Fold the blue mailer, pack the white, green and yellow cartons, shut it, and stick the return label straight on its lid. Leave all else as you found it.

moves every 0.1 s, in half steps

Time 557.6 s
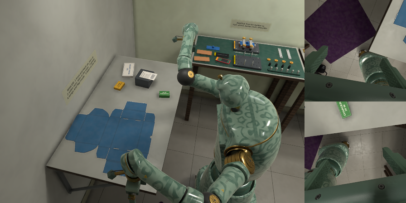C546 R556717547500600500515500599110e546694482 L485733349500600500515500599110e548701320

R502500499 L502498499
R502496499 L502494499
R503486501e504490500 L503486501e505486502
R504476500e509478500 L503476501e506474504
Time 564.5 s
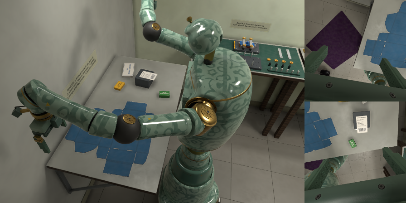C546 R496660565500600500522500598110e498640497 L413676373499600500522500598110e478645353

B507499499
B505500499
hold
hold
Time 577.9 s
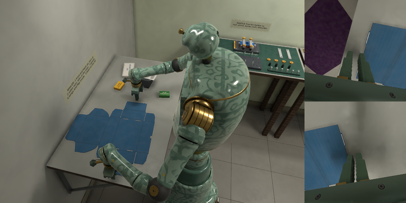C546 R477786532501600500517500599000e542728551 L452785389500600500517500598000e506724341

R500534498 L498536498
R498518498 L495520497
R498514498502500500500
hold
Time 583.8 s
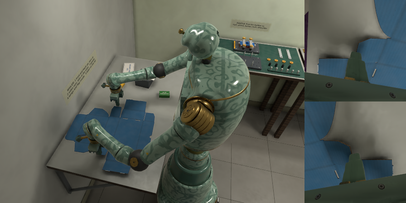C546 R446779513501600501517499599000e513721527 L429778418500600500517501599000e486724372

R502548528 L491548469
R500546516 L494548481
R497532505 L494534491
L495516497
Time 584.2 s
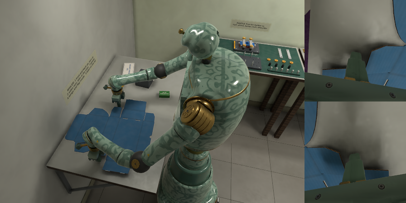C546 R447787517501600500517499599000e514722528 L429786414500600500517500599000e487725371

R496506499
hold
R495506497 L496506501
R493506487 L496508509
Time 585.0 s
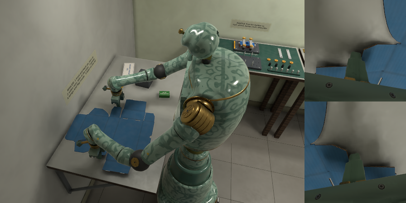C546 R446784513501600501517499599000e513722526 L429783418499600500517501599000e486725373

R490464465 L501462533
R489468459 L503468540
R486472454 L504474546
R484480448 L505482550
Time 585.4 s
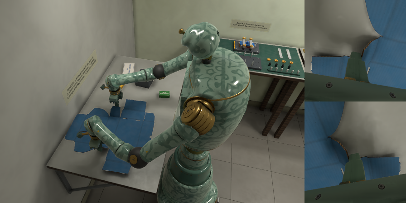C546 R445776506501600501517499599000e511721524 L430775425499600499517501599000e484723376

R485488444 L506488554
R486498446 L504498552502500500500
R486508448496500501500 L505508548504500499500
R487518452490500502500 L503518542510500498500
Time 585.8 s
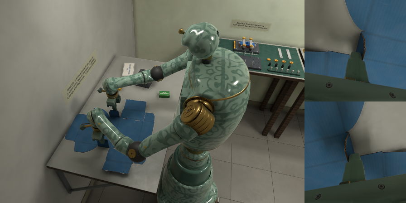C546 R443774496501600500517499599000e508719517 L432773435499600500517500599000e483723383

R488526458484500502500 L503528540518500496500
R490534463480500502500 L502534536521500495500
R489538468478500503500 L503538530521500495500
R490540474480500504500 L501540522518500496500
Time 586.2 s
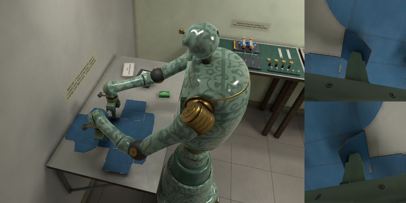C546 R442780487499599487517513598000e508720514 L433779444502599514517486598000e485725386

R491540479484500504500 L500540516514500499500
R493538487 L498538511508500500500
R492532494 L498532502504500499500
R493522497 L498522498
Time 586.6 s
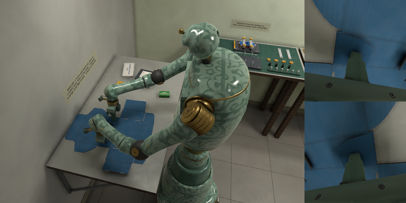C546 R441786485497598480516520597000e509721512 L434785446503598521517479596000e486727387

hold
hold
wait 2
R494510499 L497510497
R494496501 L497496495
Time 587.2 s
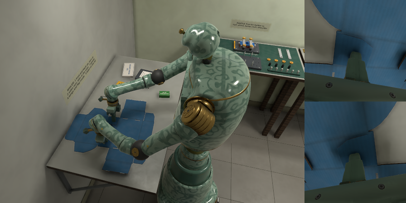C546 R441786485497598480516520597000e509721512 L434785446503598521517479596000e487727387

R495478505504500499500 L496480491496500499500
R498462517514500497500 L491462479486500501500
R501456531523500495500 L491454467476500503500
R502460545527500494500 L488458454472500504500
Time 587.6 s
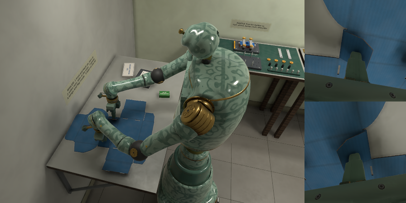C546 R442779488499599489517511598000e508721514 L433778443502599512517488598000e485725385

R504468554526500496500 L487468441474500504500
R514484573516500496500 L489484423
R533500583 L504500409494500501500
R565510561 L541512417
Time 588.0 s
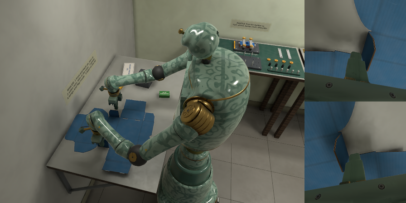C546 R446774503501600500517500599000e511722523 L433773428499600500517500599000e485724376

R594516528 L581516439
R610518508 L602520452500500498500
R616518505 L606520454e564524428
R614518505 L606520454e565516432
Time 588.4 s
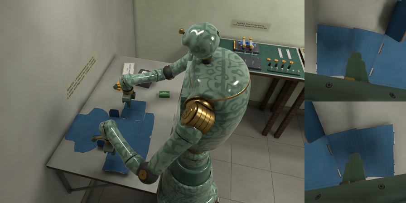C546 R468777507500600501517499599000e529731536 L452775416499600500517500599000e497729358

R614520505500500498500 L606522454e565508432
R613520503 L604522454e564500437
R609524502 L601528457e563500445
R582540498 L577542468
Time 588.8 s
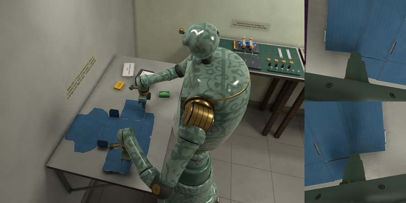C546 R489779508500600501516499599000e548734546 L471778408499600500517500599000e511729343

R552554494 L549556483
R523542495 L521544491
L505520497
hold
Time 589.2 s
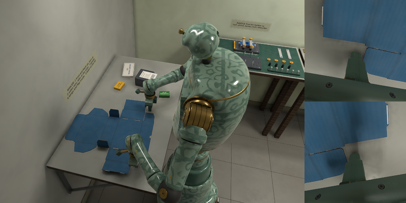C546 R499787508500600501516499599000e555736546 L480786405500600500517500599000e517730341

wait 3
R497502497
R497500497
hold
hold
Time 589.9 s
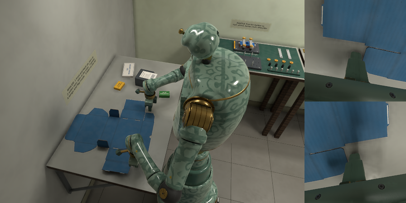C546 R499787508501600501516499599000e555736546 L480786405500600500517500599000e517730341

hold
R497508495 L498514500
R494514493 L498520502
R493512487 L502516508
R495506485 L500508510
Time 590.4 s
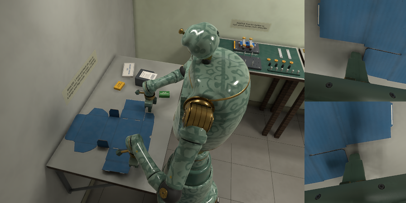C546 R499788507501600501516499599000e554737545 L481788406499600500517500599000e517731342

R495504485 L501508512
R496502493 L498506509
R495494495 L497498507
R495482495 L497488505
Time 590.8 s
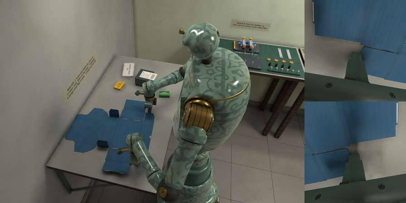C546 R498788505501600501516499599000e554737544 L481788407500600500517501599000e517732343

R494470493500500500500 L497474505
R495464489 L498466509
R494460483 L497464515
R492460475 L499464521
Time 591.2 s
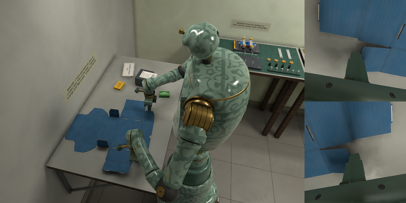C546 R498781504501600501516498599000e550735545 L481780409500600499517501599000e514730343

R491464469 L500466527
R491472469 L502476526
R496494491 L497498505e498510517
R500518516 L493524479
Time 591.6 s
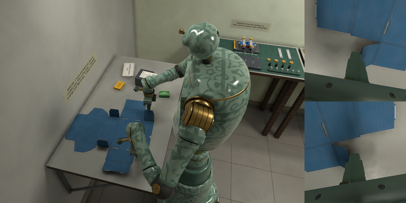C546 R497775500501600501516498599000e546734545 L482774413500600500517501599000e511730345

R504536534 L492540463
R504542538 L491546459
R502546526 L493548469
R499546515e546504506 L496548480
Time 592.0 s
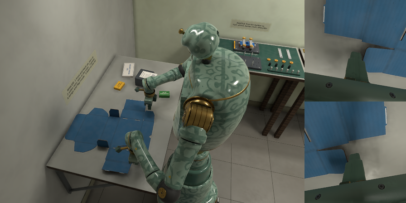C546 R498783507501600501516499599000e553735547 L481783406500600500517500599000e516730341

R499530504 L498532490
L497516495
hold
hold
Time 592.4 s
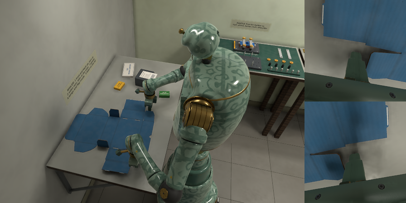C546 R499787508501600501516499599000e555736545 L480786405500600500517500599000e518730341

R495504487 L500506508
R495502477 L500504520500502500500
R494488475 L501490522
R493470477 L500474520
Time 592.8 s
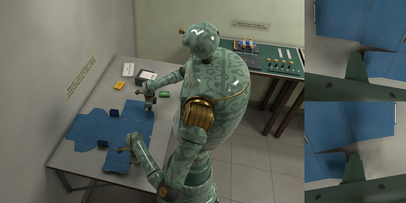C546 R498786505501600501516499599000e553737544 L481785408500600500518500598000e517732343

R491462471 L501464524
R492462463 L503464532
R490466457 L502468538
R488470454 L503474542
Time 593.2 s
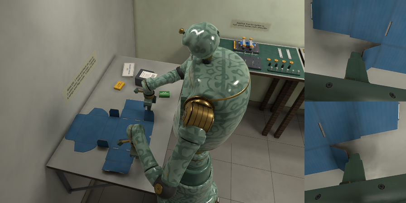C546 R497777499500600502516498599000e547736542 L482776414499600500518500598000e512732347

R488478447 L505482548e471518554
R488486445 L507490552e474520559
R490496445 L507500550e478518558
R488504447496500501500 L505508548504500499500e486518554
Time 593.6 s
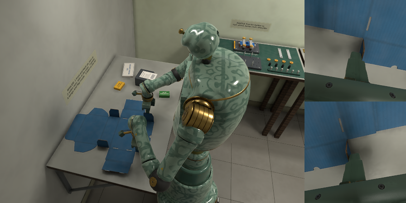C546 R495774488501600501516499599000e539736536 L484773425500600500518500598000e507734356

R489514453490500502500 L504518544510500498500e506522544
R490524457482500502500 L504528538518500496500
R492532463478502503500 L505534532521500495500
R493536467478500503500e554522496 L504538528521500495500
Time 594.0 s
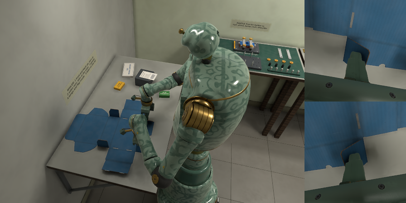C546 R494778480499600490517510598000e542740530 L485777434502599510517490598000e511738360

R494536475482500504500 L503540522518500496500
R493538479486500503500 L502540516514500499500
R495534487492500502500 L500536508508500500500
R496530493 L498532502504500499500
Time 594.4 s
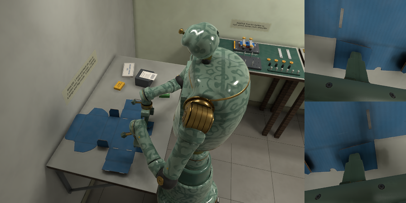C546 R493785476497598481516520597000e547743528 L486784437503598520517480596000e516740360

R499520496 L498522500
R498510498
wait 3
R498506500 L498510498
R498492502 L497496497
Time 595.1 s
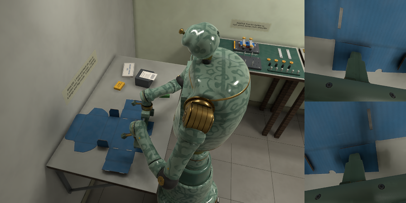C546 R493786475497598480516520597000e548743527 L486785438503598521517479596000e517741360

R499474506503500497500 L496478491496500499500
R500458516514500497500 L493462479486500503500
R502454528524500497500 L491456467479500505500
R504458544528500496500 L489460451474500504500
